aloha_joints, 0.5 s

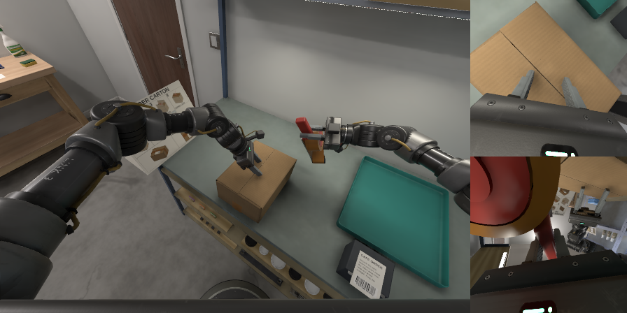R joints 58 52 -67 75 -27 43 31, 642 -260 1117, 32 93 -19, -90 24 -36, 22. L joints 82 4 -104 70 -41 12 67, 566 -94 1000, -3 -57 -82, -100 5 0, 56. Torso joints 880. Base. Head 0 49. Camera 127 0 1573, 65 0 -76, 0 -100 0
[1.426, 0.071, -1.818, 1.220, -0.724, 0.215, 1.162, 0.51, 1.019, 0.899, -1.178, 1.308, -0.470, 0.754, 0.541, 0.20, 0.880, 0.000, 0.000, 0.000, -0.001, 0.861]

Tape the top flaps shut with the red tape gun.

[1.419, 0.064, -1.824, 1.204, -0.722, 0.219, 1.155, 0.51, 0.771, 0.560, -0.807, 1.065, -0.146, 0.766, 0.786, 0.00, 0.880, 0.000, 0.000, 0.000, -0.002, 0.860]
